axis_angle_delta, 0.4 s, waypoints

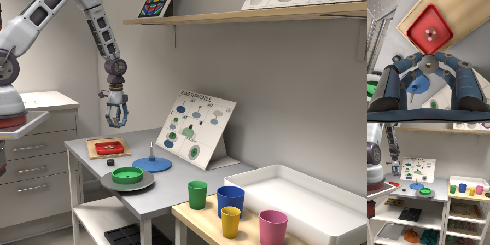R 565 265 142, -1 1 -100, 39 92 0, 21, tips 19 -19 145, 18 19 145, -18 19 145, -18 -19 145. Base. Camera 779 -1285 523, 5 97 -24, 100 -5 1

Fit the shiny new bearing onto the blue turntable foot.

position: 9.2 -9.1 -0.1; rotation: -0.03 -0.02 -1.00 14.8; gripper: 0.7; thumb: 0.0 1.1 -0.4; index: 0.1 -1.5 -0.6; middle: 0.1 -1.5 -0.6; ring: 0.1 1.7 -0.6
